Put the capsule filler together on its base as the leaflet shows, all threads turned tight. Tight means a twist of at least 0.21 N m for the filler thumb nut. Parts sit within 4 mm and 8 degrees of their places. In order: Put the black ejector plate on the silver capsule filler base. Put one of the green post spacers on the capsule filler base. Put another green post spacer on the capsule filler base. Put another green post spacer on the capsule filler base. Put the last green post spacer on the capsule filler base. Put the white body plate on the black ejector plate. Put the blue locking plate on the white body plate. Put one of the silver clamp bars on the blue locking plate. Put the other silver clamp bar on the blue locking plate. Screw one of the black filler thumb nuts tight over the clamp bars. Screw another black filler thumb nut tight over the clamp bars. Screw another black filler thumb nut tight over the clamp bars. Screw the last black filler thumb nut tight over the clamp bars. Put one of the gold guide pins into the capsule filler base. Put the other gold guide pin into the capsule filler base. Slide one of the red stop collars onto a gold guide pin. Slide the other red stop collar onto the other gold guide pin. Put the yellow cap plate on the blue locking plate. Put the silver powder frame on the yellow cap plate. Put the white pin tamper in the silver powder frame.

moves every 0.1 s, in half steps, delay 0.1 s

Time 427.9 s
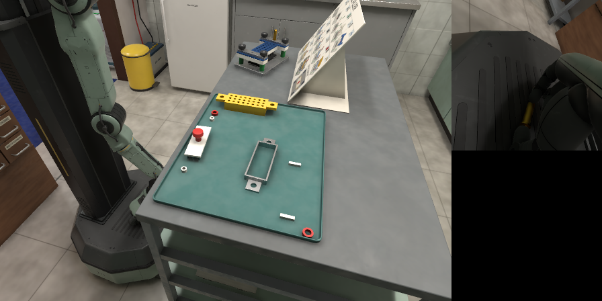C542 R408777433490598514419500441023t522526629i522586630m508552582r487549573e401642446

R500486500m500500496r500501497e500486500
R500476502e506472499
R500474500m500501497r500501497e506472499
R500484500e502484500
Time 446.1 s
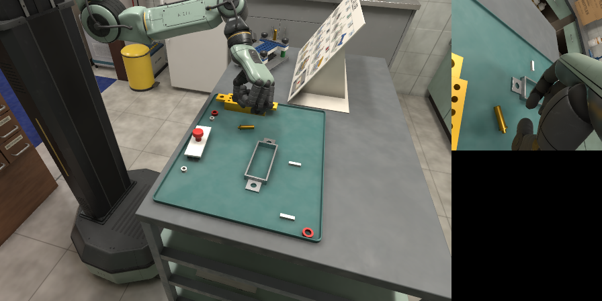C542 R515605404472593476566500425008t522537629i524576630m508553590r487548580e421559445

R502496499493534513500
R504494499493534513500
R504496499495532513500
R502496499495532511500
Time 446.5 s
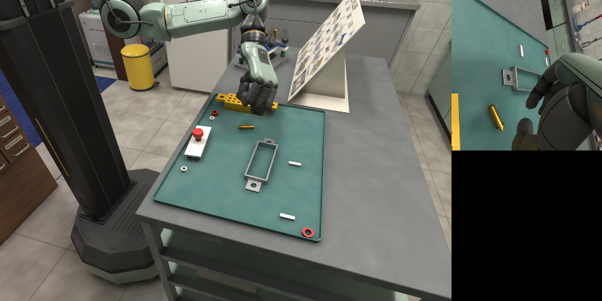C542 R516604404459589480544500410008t522537629i524576630m508553590r487548580e435556445

R503496497495532511500
R503496497497530512500
R502498499500526510500
R502502499500522508500
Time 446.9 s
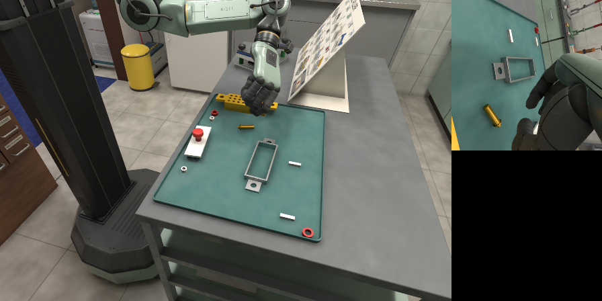C542 R516603404448585488522500402008t522537629i524576630m508553590r487548580e448551444

R500510498499516506500
R500516498499510504500
R500512500
hold
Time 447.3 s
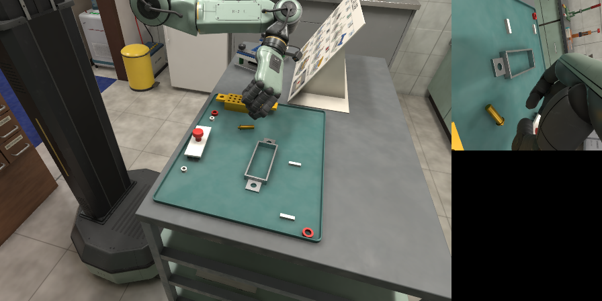C542 R516605404443582494511500401008t522537629i524576630m508553590r487548580e455548443

hold
hold
R500520500
R500540500500500502500
R500552500
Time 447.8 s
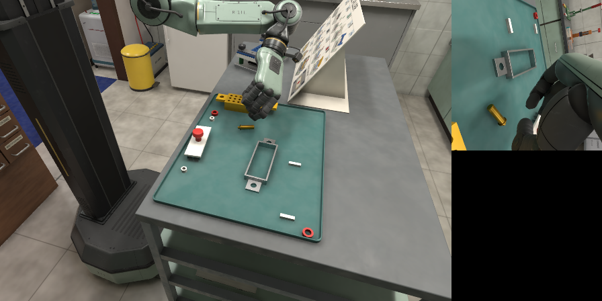C542 R516607404444582494511500401008t522537629i524576630m508553590r487548580e456547443

R500556500500498500500
R500546500
R500530500
R500514500
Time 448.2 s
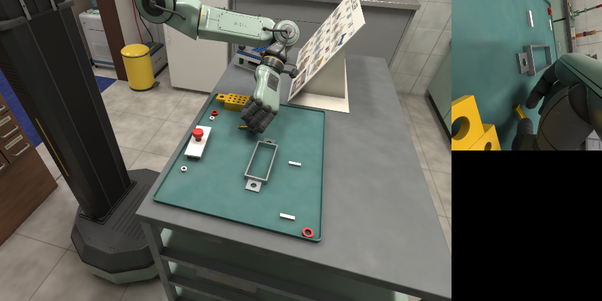C542 R515619404442581493512500401008t522537629i524576630m508553590r487548580e459546443

hold
hold
Rt500504500i500497500
Rt500505500i501496501
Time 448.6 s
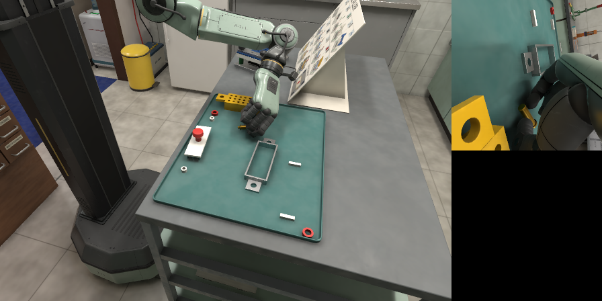C542 R515620404443582493512500401008t522537629i524575630m508553590r487548580e459545443

hold
Rt500503500i501496500
Ri500495500
Rt500502500i500495500
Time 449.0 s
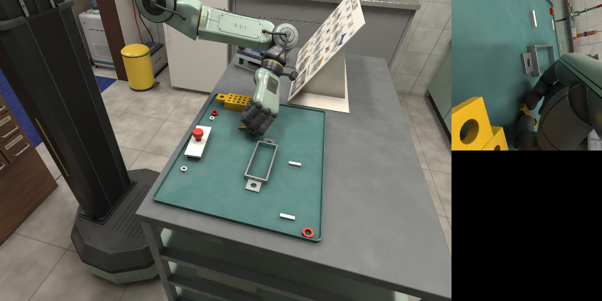C542 R516620404443582493512500401001t522542629i524572630m508553590r487548580e459545443

Rt500503500i500499501
Rt500501499i500499499m500500499r500500499
R498504501t501503497i501497498m500500496r500500497
Rt501505496i501494497r500500496
